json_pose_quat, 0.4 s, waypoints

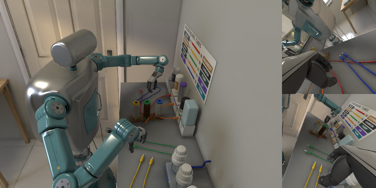R 421 -192 185, 0 -1 -100, 42 91 -1, 58, tips 15 10 124, 21 83 125, 4 83 125. L 437 395 112, 8 -5 -100, 57 82 0, 28, tips 15 -25 124, 21 -68 125, 4 -68 125. Base. Camera 511 -812 928, -10 81 -58, 99 15 3
{"right": {"position": [0.421, -0.192, 0.185], "rotation": [0.001, 0.214, 0.977, -0.003], "gripper": 0.058, "thumb": [0.015, 0.010, 0.124], "index": [0.021, 0.083, 0.125], "middle": [0.004, 0.083, 0.125]}, "left": {"position": [0.437, 0.395, 0.112], "rotation": [0.046, 0.298, 0.953, -0.012], "gripper": 0.028, "thumb": [0.015, -0.025, 0.124], "index": [0.021, -0.068, 0.125], "middle": [0.004, -0.068, 0.125]}, "base": [0.000, 0.000, 0.000]}

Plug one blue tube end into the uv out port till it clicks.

{"left": {"position": [0.405, 0.377, 0.112], "rotation": [0.033, 0.524, 0.851, -0.019]}}
